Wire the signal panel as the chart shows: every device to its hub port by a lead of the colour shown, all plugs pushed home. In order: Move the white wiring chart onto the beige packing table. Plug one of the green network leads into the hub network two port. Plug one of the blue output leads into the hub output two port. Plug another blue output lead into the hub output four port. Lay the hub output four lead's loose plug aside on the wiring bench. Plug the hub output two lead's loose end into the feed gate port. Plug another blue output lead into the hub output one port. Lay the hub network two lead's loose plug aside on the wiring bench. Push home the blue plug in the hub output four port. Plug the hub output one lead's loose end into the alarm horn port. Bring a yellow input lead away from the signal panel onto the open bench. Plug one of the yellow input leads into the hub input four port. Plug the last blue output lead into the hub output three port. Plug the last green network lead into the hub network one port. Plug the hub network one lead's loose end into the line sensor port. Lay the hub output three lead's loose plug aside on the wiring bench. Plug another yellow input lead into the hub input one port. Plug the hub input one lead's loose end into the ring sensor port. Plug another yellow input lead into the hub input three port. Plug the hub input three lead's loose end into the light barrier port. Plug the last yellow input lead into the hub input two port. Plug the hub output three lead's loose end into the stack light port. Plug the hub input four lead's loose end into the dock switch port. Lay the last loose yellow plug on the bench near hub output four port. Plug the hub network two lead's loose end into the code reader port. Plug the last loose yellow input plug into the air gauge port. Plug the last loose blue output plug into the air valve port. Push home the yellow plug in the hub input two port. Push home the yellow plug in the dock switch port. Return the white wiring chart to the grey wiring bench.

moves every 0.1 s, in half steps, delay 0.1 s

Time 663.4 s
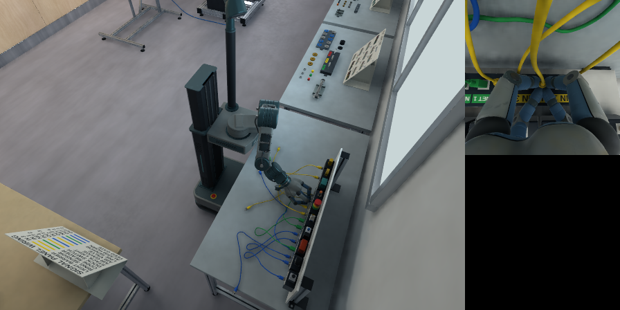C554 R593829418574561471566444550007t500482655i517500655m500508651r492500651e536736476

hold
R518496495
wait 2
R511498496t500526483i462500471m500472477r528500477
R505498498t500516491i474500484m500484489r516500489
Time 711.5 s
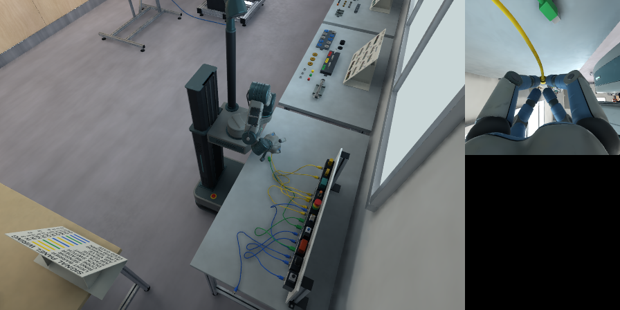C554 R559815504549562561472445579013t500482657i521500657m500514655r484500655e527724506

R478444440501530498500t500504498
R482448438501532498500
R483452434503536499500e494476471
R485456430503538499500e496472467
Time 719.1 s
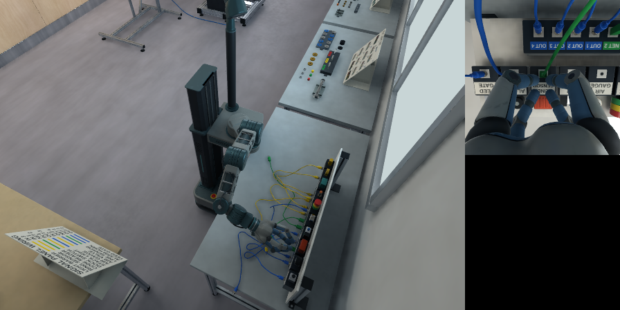C554 R555802350586530459550433555025t500478657i522500657m500522657r479500657e498753431

hold
hold
hold
hold
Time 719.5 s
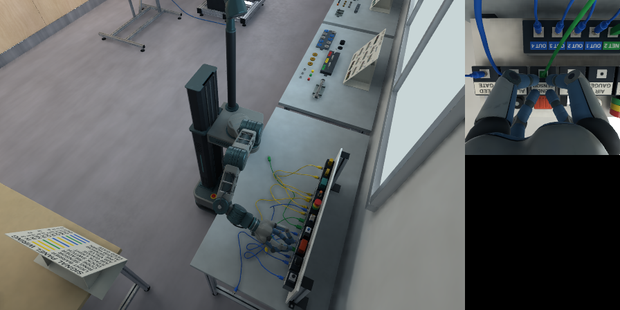C554 R555802350586530459550433555025t500478657i522500657m500522657r479500657e498753431

hold
hold
hold
hold
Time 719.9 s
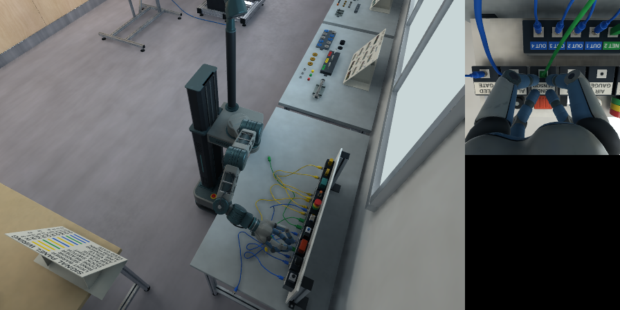C554 R555802350586530459550433555025t500478657i522500657m500522657r479500657e498753431

hold
hold
hold
hold
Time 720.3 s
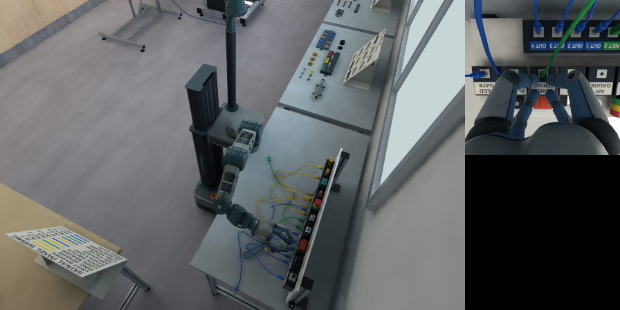C554 R555802350586530459550433555025t500478657i522500657m500522657r479500657e498753431

hold
hold
hold
hold
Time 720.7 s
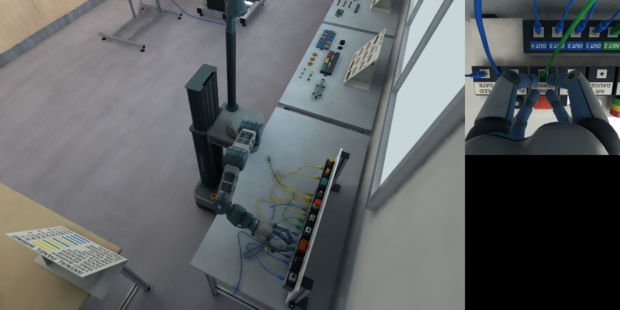C554 R555802350586530459550433555025t500478657i522500657m500522657r479500657e498753431

hold
hold
hold
hold
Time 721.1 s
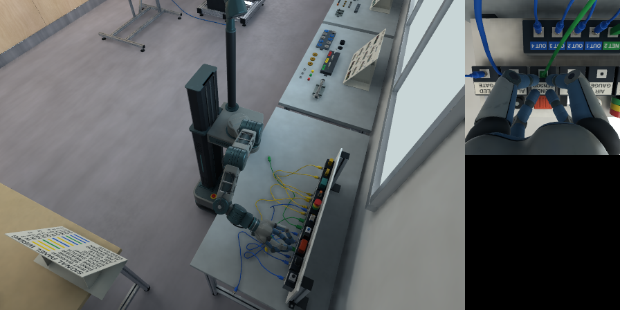C554 R555802350586530459550433555025t500478657i522500657m500522657r479500657e498753431

hold
hold
hold
hold
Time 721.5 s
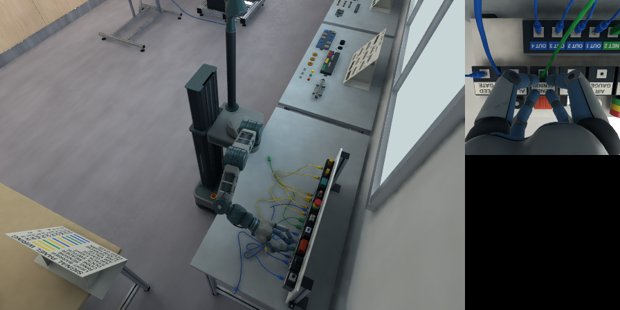C554 R555802350586530459550433555025t500478657i522500657m500522657r479500657e498753431

hold
hold
hold
hold
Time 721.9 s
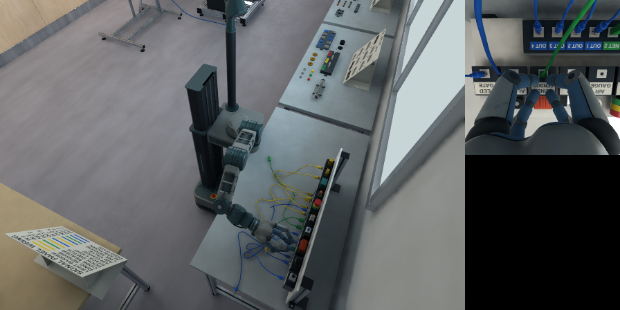C554 R555802350586530459550433555025t500478657i522500657m500522657r479500657e498753431

hold
hold
hold
hold
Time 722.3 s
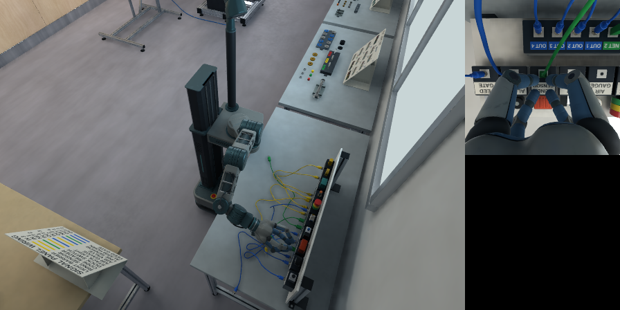C554 R555802350586530459550433555025t500478657i522500657m500522657r479500657e498753431

hold
hold
hold
hold
